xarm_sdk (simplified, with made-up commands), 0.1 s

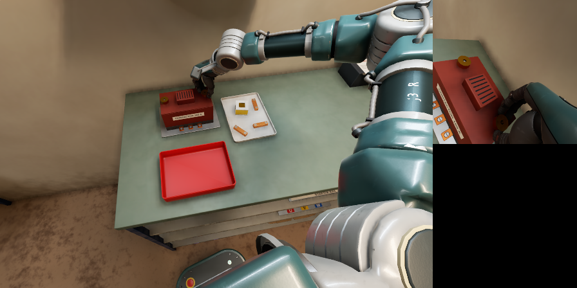R 610 -211 121, 0 0 -100, 96 28 0, 24, tips 15 27 124, 23 65 125, 6 65 124, -11 43 56, -22 42 51. Base. Head -24 57. Camera 117 -34 606, 49 -22 -84, -41 -91 0
arm.set_servo_cartesian([610.0, -210.6, 121.2, -179.7, 0.0, 106.4])
arm.set_gripper_position(209)
arm.move_thumb(14.7, 26.5, 124.5)
arm.move_index(23.4, 65.5, 125.3)
arm.move_middle(5.9, 64.9, 124.2)
arm.move_ring(-10.6, 42.6, 56.0)
arm.move_little(-22.1, 42.1, 51.1)
base.move(0.0, 0.0, 0.0)
head.move(-24.2, 57.3)

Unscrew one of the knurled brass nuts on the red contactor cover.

arm.set_servo_cartesian([610.5, -210.4, 121.6, -179.7, -0.1, 88.9])
arm.set_gripper_position(260)
arm.move_thumb(15.7, 22.0, 124.5)
arm.move_index(23.3, 70.5, 125.3)
arm.move_middle(5.9, 69.9, 124.7)
arm.move_ring(-10.7, 42.7, 57.3)
arm.move_little(-21.3, 41.1, 52.2)
